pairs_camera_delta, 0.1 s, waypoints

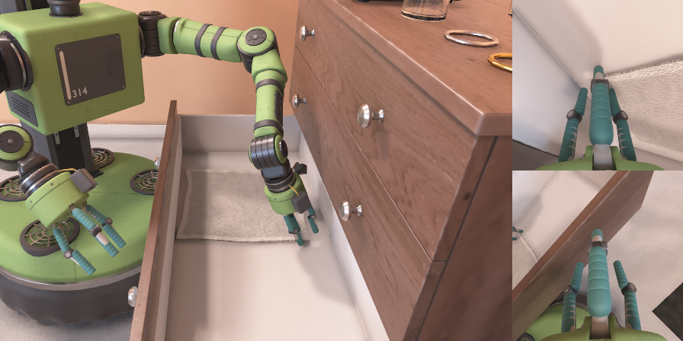R -249 138 716, 64 76 10, -28 35 -89, 62. L 108 140 982, 37 78 51, -93 34 15, 40. Camera 961, 6 -85 -53

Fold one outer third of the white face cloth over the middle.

R: position x=+0 y=+1 z=+0 rotation rx=+0.3 ry=+0.3 rz=+0.0 | L: position x=+0 y=+5 z=+4 rotation rx=+0.0 ry=-0.4 rz=-0.3
